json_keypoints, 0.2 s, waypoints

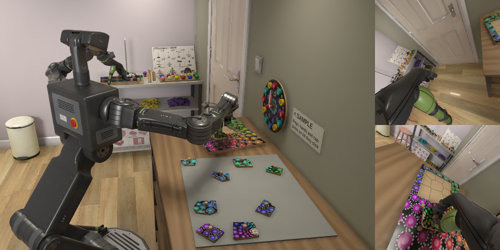R 497 -377 78, -2 1 -100, 74 67 -1, 7, tips 15 36 125, 24 58 125, 7 57 125, -10 41 61, -22 40 56. L 413 269 234, 0 0 -100, -100 0 0, 96, tips 15 12 123, 21 -106 124, 4 -106 125, -13 -107 122, -28 -104 102. Base. Camera -718 -1185 748, 70 59 -40, 64 -77 0
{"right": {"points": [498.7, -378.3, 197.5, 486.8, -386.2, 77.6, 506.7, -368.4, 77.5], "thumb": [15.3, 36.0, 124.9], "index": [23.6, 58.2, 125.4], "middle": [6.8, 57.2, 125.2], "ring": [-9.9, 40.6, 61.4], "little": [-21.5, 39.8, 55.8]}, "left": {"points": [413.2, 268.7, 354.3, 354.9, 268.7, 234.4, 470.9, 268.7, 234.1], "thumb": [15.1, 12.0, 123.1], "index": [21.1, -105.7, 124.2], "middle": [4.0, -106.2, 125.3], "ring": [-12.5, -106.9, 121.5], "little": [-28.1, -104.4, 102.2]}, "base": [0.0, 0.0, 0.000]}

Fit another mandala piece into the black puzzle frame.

{"right": {"points": [560.6, -360.8, 197.6, 552.1, -367.7, 77.6, 566.9, -354.2, 77.5], "thumb": [15.3, 40.5, 123.8], "index": [23.4, 57.0, 124.6], "middle": [6.5, 54.0, 123.7], "ring": [-10.1, 40.1, 62.0], "little": [-20.7, 39.3, 56.2]}, "left": {"points": [413.2, 269.0, 354.4, 355.0, 269.0, 234.4, 471.0, 268.9, 234.3]}, "base": [0.0, -0.1, 0.000]}
